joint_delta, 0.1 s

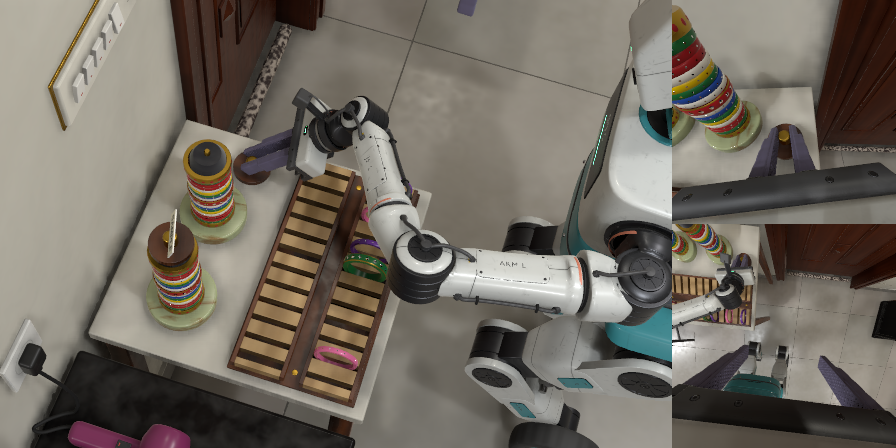R joints 151 12 -116 60 145 -113 45, 408 -109 397, 0 0 -100, 0 -100 0, 128. L joints 93 20 -104 81 47 -69 -93, 691 120 29, 71 15 -69, 21 -98 0, 20. Torso joints 217. Base. Camera 337 941 1531, 10 -45 -89, -94 -33 6

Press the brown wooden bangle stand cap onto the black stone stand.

R500500500499500500500500 L500500500499502501499480 B500500500
